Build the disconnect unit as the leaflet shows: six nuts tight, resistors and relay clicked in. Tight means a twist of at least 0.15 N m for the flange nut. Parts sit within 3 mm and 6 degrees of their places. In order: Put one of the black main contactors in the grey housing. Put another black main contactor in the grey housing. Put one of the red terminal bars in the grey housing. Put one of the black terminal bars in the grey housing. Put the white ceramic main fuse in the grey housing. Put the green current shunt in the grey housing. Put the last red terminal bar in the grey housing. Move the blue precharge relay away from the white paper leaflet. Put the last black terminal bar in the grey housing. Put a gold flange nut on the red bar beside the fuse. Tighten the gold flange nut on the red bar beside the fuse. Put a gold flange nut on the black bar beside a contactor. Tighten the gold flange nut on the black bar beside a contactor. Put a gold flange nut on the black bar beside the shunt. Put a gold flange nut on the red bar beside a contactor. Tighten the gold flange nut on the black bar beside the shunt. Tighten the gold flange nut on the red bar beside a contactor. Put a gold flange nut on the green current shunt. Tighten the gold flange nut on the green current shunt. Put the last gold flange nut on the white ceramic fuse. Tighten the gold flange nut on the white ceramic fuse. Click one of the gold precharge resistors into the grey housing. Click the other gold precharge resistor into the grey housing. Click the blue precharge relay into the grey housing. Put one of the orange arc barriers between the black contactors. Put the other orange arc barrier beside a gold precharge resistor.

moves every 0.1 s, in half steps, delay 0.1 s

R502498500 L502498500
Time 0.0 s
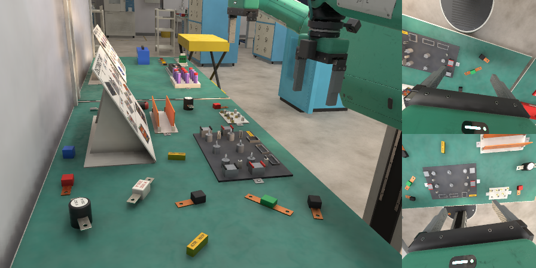C522 R530527506499600500466500594110e542486597 L565544431500600500534500406110e599502345

B504498498
B515493493
B528487486
B539482481
B546479478
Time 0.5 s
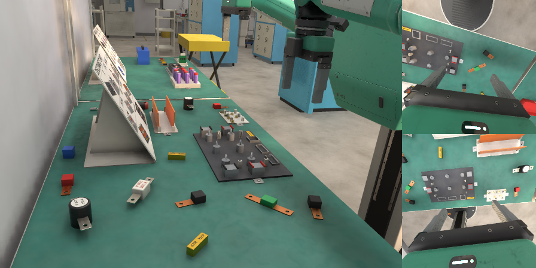C522 R522526510499600500469500595110e537486600 L555544433500600500531500405110e590502347

B547478477
B542480479
B533484483
B522490489
hold
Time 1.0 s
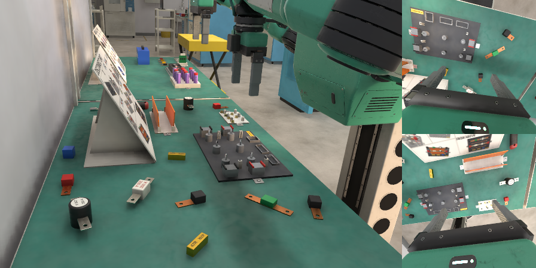C522 R499527523500600499476500597110e522486612 L526544445500600500524500403110e554501355

hold
R508496495
hold
hold
hold
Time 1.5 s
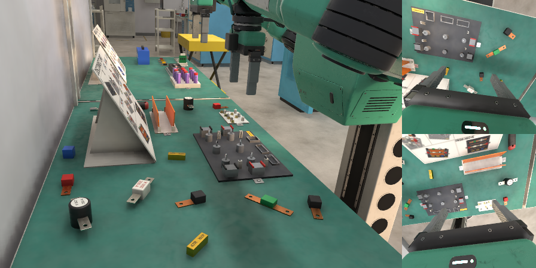C522 R500527523499600500476500597110e521486613 L526544444500600500524500403110e551501356

hold
hold
E504503
E523515
E549533
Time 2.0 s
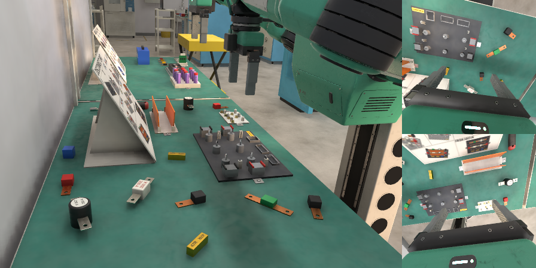C522 R499527523499600500476500597110e520486613 L526544445500600500524500403110e551502356

E570547
E572549
E552535
hold
hold
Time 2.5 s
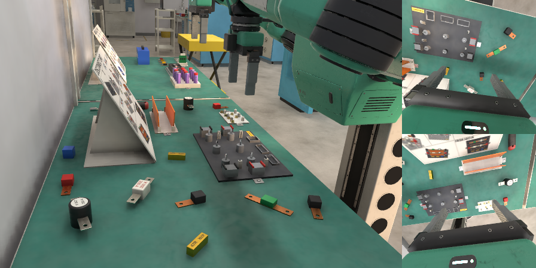C522 R499527523500600500476500597110e520486613 L526544445500600500524500403110e551502356

hold
hold
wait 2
R501512515500512500460 L486506488500506500460
R498528533500526500460 L467514475500516500460
R496552559500544500460 L443524457500528500460
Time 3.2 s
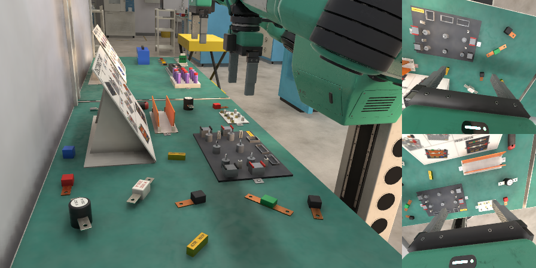C522 R499528524499600500479500598110e521487614 L525544444500600500522500402107e551502355

R493570581500558500500 L421532444500538500477
R492578591500566500500 L411538435500542500500
R492578593502568500460e561556562 L409540433500544502500
R492580593502570500500e564556557 L408542430500544502500e503526495
R492578591502568500500e564560551 L406540430500544502500
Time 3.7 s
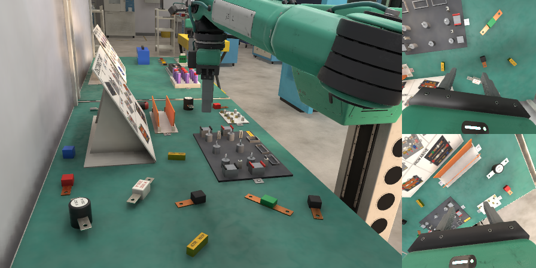C522 R496546545500600500532500595061e534501630 L504553429501600501488501401062e554512351

R492580593502568500500e565560545 L406538432500544502500
R492580591500568500500e567550537 L406540432500544502500
R493580589500566500500 L406540430500546502500
R495576581502560500500 L406538432500546502500
R496574567502552500500 L404540431500544502500
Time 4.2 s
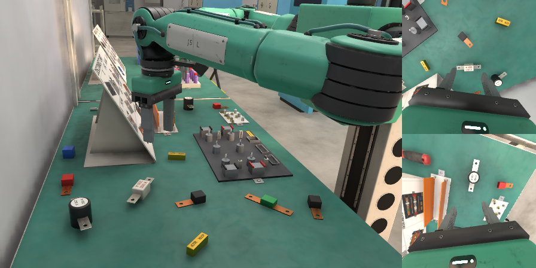C522 R493568569500600499582500557062e552516642 L478564411501600501449501414062e551518353

R496568549502538500500 L408540432498544501500
R497554528502522500500 L411542433498542501500e461510542
R502536511 L416542438499540504500
R502516500500502502500 L428542447499534504500
R502502499 L445548458500526502500
